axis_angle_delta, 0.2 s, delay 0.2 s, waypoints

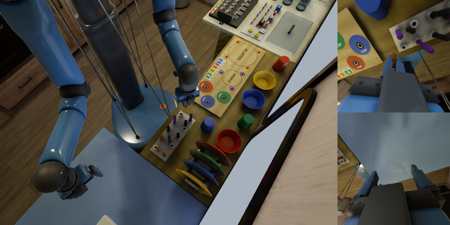R 399 -432 943, 0 0 -100, 0 -100 0, 94. L 371 82 845, 0 0 -100, -39 -92 0, 12. Base. Camera 644 -232 1671, -32 24 -91, 66 75 -3

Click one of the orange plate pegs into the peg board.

right position: -0.1 0.1 0.0; rotation: -0.91 -0.41 0.01 0.1
left position: -2.1 10.1 0.2; rotation: 0.01 0.01 1.00 5.3; gripper: 0.0
base: 0.0 0.0 0.0
